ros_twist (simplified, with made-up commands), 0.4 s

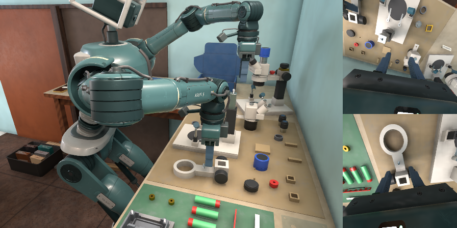R 375 -256 64, 0 0 -100, 10 99 0, 48. L 490 -23 247, 0 0 -100, 9 100 0, 48. Base. Camera 325 -852 472, -9 91 -41, 100 10 -1

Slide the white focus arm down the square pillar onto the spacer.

right_twist: {linear: {x: 0.001, y: 0.001, z: -0.008}, angular: {x: 0.00, y: 0.00, z: 0.00}}
right_gripper: {position: 0.048}
left_twist: {linear: {x: 0.118, y: 0.183, z: -0.060}, angular: {x: 0.00, y: 0.02, z: 0.31}}
left_gripper: {position: 0.048}
cmd_vel: {linear: {x: 0.000, y: 0.000}, angular: {z: 0.000}}
